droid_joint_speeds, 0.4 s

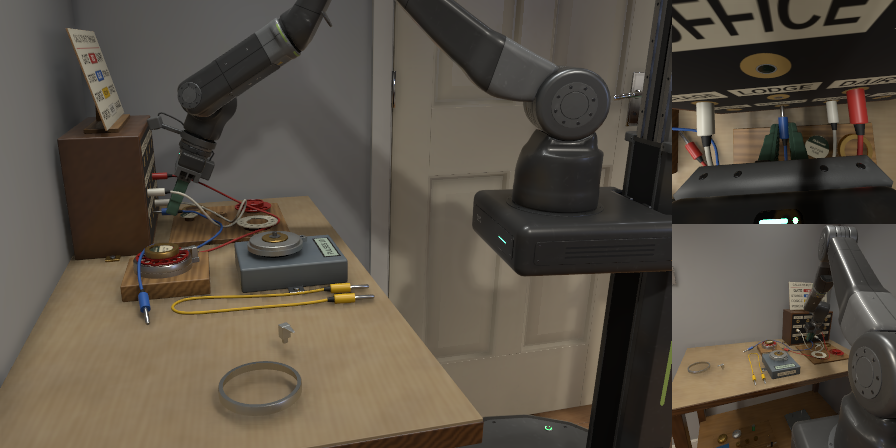R joints 10 63 58 14 36 -29, 766 -159 53, 41 7 -91, 16 -99 0, 13. Torso joints 484. Base. Camera 529 976 363, -7 -95 -30, -100 8 -1

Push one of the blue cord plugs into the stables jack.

[-0.03, 0.11, -0.23, -0.06, 0.11, 0.09, 1.00, 0.000, -0.001, 0.000, -0.002]
